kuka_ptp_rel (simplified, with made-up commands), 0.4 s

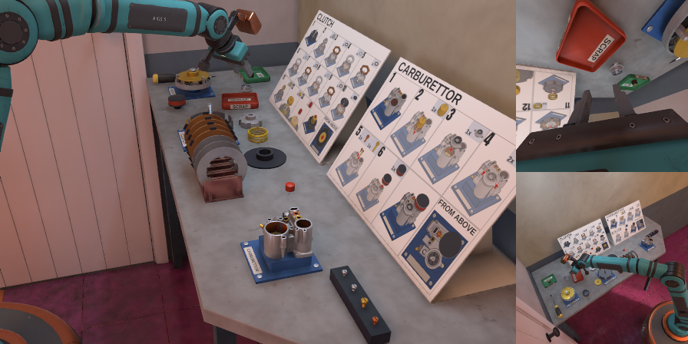R joints -38 20 84 4 36 -4, 787 587 99, 47 43 -77, -65 76 2, 39. Camera 527 -830 581, 18 85 -50, 98 -21 0

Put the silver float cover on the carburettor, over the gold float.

PTP_REL {A1 0.90, A2 3.47, A3 -3.01, A4 15.34, A5 1.63, A6 -23.93}
GRIP(47.5)
